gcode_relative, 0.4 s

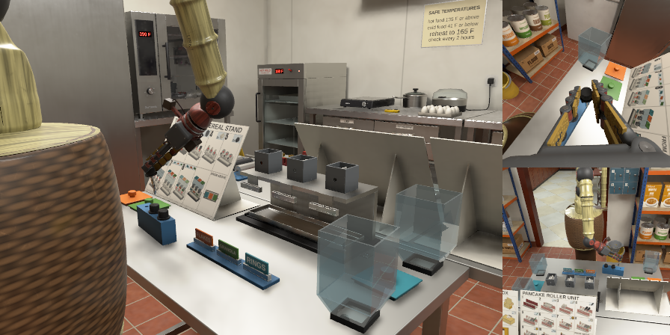R 523 199 189, -8 78 -62, 97 19 12, 24. Base. Camera -208 -598 435, 81 53 -24, 54 -84 -2

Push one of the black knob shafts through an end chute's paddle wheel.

G91 G1 X12.1 Y-46.1 Z2.2 A-15.9 B-15.3 C9.6 S15.0
